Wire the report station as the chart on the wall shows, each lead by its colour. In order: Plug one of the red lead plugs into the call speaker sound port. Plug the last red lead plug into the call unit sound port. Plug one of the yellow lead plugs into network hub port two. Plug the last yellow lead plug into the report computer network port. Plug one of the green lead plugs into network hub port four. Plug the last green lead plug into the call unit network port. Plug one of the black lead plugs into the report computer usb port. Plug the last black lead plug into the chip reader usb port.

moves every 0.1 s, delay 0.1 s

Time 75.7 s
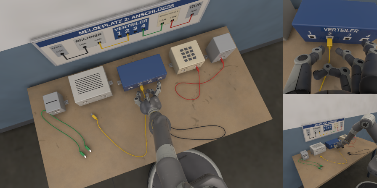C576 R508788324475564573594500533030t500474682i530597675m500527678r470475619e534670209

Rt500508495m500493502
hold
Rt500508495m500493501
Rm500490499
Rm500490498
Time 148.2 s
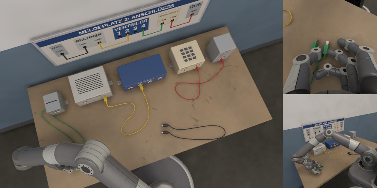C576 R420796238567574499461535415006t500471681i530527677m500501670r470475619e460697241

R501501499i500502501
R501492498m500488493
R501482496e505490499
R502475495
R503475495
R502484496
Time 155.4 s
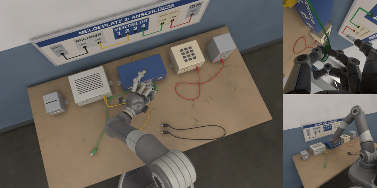C576 R517752325556528578481413545006t500473681i530578677m500502670r470475619e525654233

R525529505508505515500
R526536504508506514500
R527542504507506514500e521524528
R524542505506505513500e521526528
R518538508505504510500e516526525
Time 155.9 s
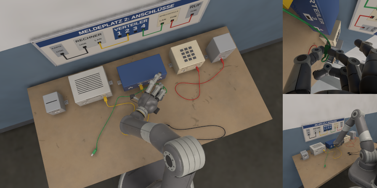C576 R531771328556533576511406533006t500473681i530578677m500502670r470475619e534662244

R507530512503502506500
R499523514
R497513509
hold
R500499500500500500500
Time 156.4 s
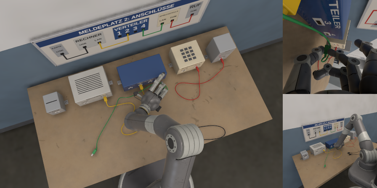C576 R534784333555534576519406529006t500473681i530578677m500502670r470475619e538674255

hold
R500499499
R501494494498501503500
R504488488497502506500
R507484484496503509500
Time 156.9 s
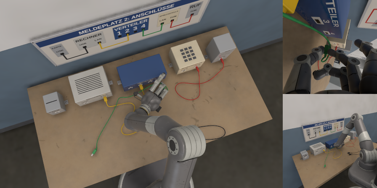C576 R534783332555536575521407530006t500473681i530578677m500502670r470475619e539672254

R508484483494505512500
R509486485492505514500
R509488488492505515500
R509490489492506516500e524483467
R508491489492506516500e522486468
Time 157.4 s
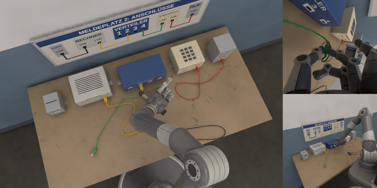C576 R538775324551556566543418537006t500473681i530578677m500502670r470475619e550660237

R509490489492506515500e518487468
R509490489492505515500
R508491490492505516500
R509491490492506516500
R510491490492506516500
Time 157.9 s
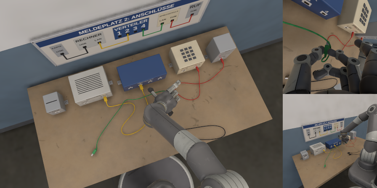C576 R543770317536579549570442542006t500473681i530578677m500502670r470475619e559653221

R510490490492506516500
R510491489492505516500e527505480
R509492490493505515500e529509483
R508493492494505513500e526510487
R505494494495503510500
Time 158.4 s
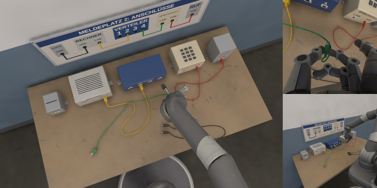C576 R547766311516592535587470539006t500473681i530578677m500502670r470475619e571654209

R503497496497502506500
hold
hold
hold
hold
R500499501497501504500
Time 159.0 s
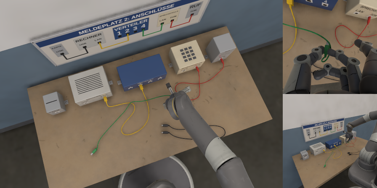C576 R548765309510595531590478538006t500473681i530578677m500502670r470475619e577656206

R500498501494503508500
R501498502491504511500
R500498502490504512500
R499498503489505514500
R500498502489505514500e520524514
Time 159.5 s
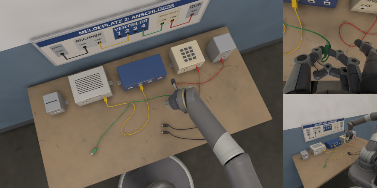C576 R548764310497598519594496535006t500473681i530578677m500502670r470475619e583662210

R501498502489505514500
R500498502489505514500
R500498502489505514500
R501499502489505514500
R501498502490505514500e513523514
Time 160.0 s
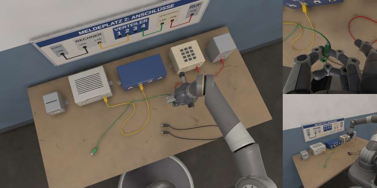C576 R547763310472596500593528523006t500473681i530578677m500502670r470475619e592674217

R500498501489505514500
R500499501489505514500
R500499502489505514500
R501499501489505514500
R500499501490505514500e509525511
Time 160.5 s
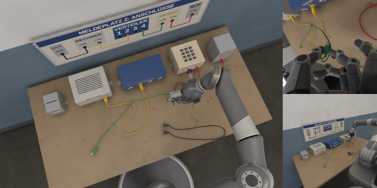C576 R547762311447583485584554505006t500473681i530578677m500502670r470475619e597686225

R500500501489505514500
R500499501489505514500
R499499501489505514500
R500500500490505513500e508526507
R500500500491504511500
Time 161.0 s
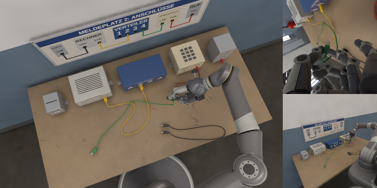C576 R547760311426562476566573484006t500473681i530578677m500502670r470475619e601699231

R500500500493503509500
R499499500496502506500
hold
R500500500
hold
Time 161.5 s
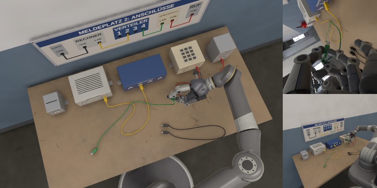C576 R546760311417549474555579473006t500473681i530578677m500502670r470475619e603707233

hold
hold
hold
R499499500503498496500
R499498500506497491500
R498497499508496487500
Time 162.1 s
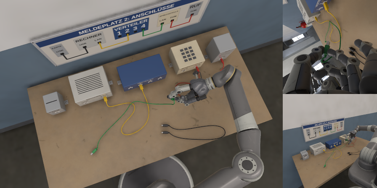C576 R546760311418551474557578475006t500473681i530578677m500502670r470475619e603706233

R498498499510495485500e493475494
R498498500510495485500
R499498500510495485500
R499497499510494484500
R498497499510494484500
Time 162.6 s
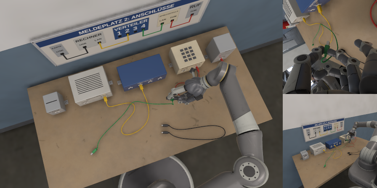C576 R546760311437574478577563494006t500473681i530578677m500502670r470475619e599692229

R497498499510495485500e489475488
R498499499511495485500
R499498499511495484500
R498497499510495484500
R497498499510495485500e486477488
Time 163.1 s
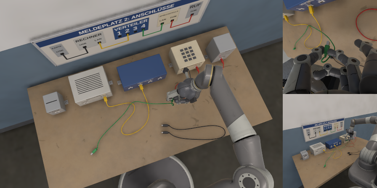C576 R546759311464593490592538513006t500473681i530578677m500502670r470475619e591677223

R498499499510495485500
R498499498510495485500
R497499498510494484500
R498499498510494484500e480478488
R498499499510495485500
